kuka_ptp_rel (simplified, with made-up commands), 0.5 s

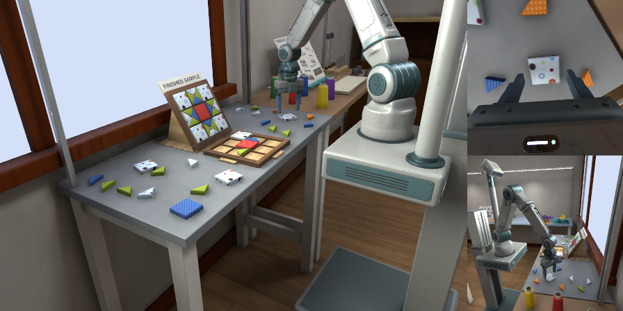R joints 31 30 13 116 -11 35 26, 479 -154 885, 0 0 -100, -59 -81 0, 72. Torso joints 516. Base. Camera -170 1061 1300, 56 -72 -41, -80 -60 -4

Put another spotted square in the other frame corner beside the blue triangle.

PTP_REL {A1 -0.36, A2 1.91, A3 -0.55, A4 0.91, A5 -0.59, A6 -3.42, A7 -0.01}
